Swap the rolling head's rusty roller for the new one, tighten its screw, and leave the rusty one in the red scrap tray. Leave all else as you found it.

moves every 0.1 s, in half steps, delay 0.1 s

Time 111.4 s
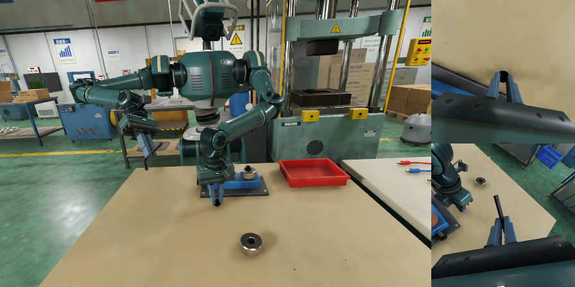C520 R449560390538565434444459428007e367518469 L496606396500600500403500475015e549539448

hold
hold
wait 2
L500500500500500500511
hold
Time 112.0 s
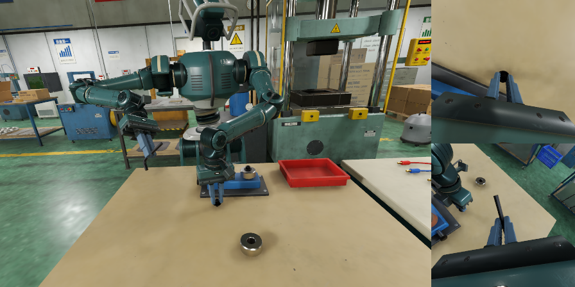C520 R449560390538565434444459428007e367518469 L496606396500600500403500475015e549539448

hold
hold
hold
hold
L500486500500500500540
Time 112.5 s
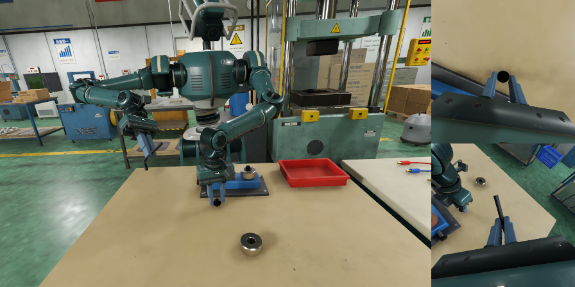C520 R449560390538565434444459428007e367518469 L496606396500600500403500475026e549539448

L501472503498500499540
L503456508491504500540
L502450514482508500540
L503456521474510499534
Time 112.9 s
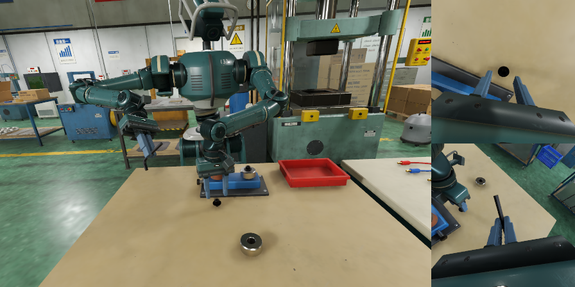C520 R449560390539565434444460428007e367518469 L496599397500600495403499477051e552537447

L502468528470514499500
L501476529468516498500
L503480530468516498500
L502482532469514501500
